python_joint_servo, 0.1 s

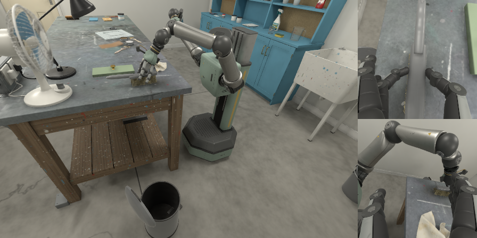R joints 155 64 -99 117 -22 44 -160, 371 -58 1128, 20 93 -31, 92 -7 38, 126, tips 0 -75 145, 23 74 147, 0 74 147, -23 74 147. L joints 146 15 -120 76 -70 25 -120, 674 121 966, 59 0 -81, 0 -100 0, 29, tips 0 24 144, 23 -85 142, 0 -23 146, -23 -83 143. Torso joints 352. Camera 831 1059 1402, -31 -71 -64, -93 37 4
right.servo_j([2.709, 1.115, -1.736, 2.045, -0.381, 0.764, -2.791])
right.gripper.move(0.126)
right.move_thumb(0.000, -0.075, 0.145)
right.move_index(0.023, 0.074, 0.147)
right.move_middle(0.000, 0.074, 0.147)
right.move_ring(-0.023, 0.074, 0.147)
left.servo_j([2.556, 0.263, -2.103, 1.330, -1.228, 0.435, -2.097])
left.gripper.move(0.029)
left.move_thumb(0.000, 0.024, 0.144)
left.move_index(0.023, -0.085, 0.142)
left.move_middle(0.000, -0.023, 0.146)
left.move_ring(-0.023, -0.083, 0.143)
torso.move(0.352)

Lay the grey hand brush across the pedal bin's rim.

right.servo_j([2.710, 1.115, -1.735, 2.045, -0.381, 0.763, -2.790])
left.servo_j([2.588, 0.233, -2.126, 1.240, -1.262, 0.491, -2.160])
left.gripper.move(0.014)
left.move_thumb(0.000, 0.001, 0.135)
left.move_index(0.023, -0.082, 0.144)
left.move_middle(0.000, 0.013, 0.129)
left.move_ring(-0.023, -0.080, 0.144)
